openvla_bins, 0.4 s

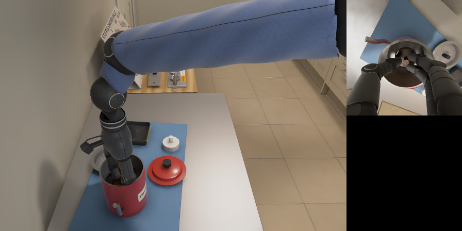R -136 161 769, 1 79 61, -49 -53 69, 11, tips 0 -17 176, 15 17 178, -15 16 178. Camera 730, 0 -79 -61

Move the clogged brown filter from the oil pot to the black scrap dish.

128 128 128 128 128 128 0 128 131 128 128 122 128 128 125 128
